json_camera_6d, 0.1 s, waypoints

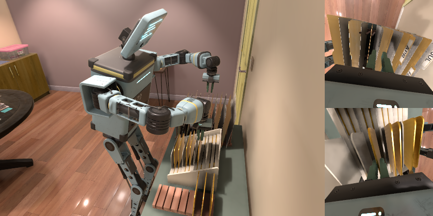R 212 167 1173, 5 87 49, -96 -9 25, 8. L 333 -123 1483, 1 86 50, 96 13 -25, 17. Base. Camera 1686, -5 -87 -49
{"right": {"position": [0.212, 0.167, 1.173], "rotation": [-0.265, 0.489, -0.831, -0.963, -0.088, 0.255], "gripper": 0.008}, "left": {"position": [0.333, -0.123, 1.483], "rotation": [0.282, -0.486, 0.827, 0.959, 0.133, -0.249], "gripper": 0.017}, "base": [0.000, 0.000, 0.000]}

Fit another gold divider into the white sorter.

{"right": {"position": [0.207, 0.144, 1.146], "rotation": [-0.264, 0.488, -0.832, -0.963, -0.091, 0.252], "gripper": 0.009}, "left": {"position": [0.333, -0.123, 1.483], "rotation": [0.282, -0.486, 0.827, 0.959, 0.133, -0.249], "gripper": 0.017}, "base": [0.000, -0.001, -0.001]}
